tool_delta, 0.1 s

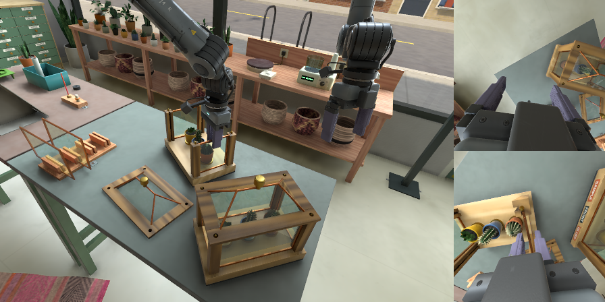R -7 453 627, 0 100 0, 53 0 -85, 24. L 315 310 501, 6 99 -15, -93 0 -36, 94. Base. Camera 607, 5 61 79, 100 -8 0

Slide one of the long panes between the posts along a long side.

R500500488500500500500 L500500500 B500500500
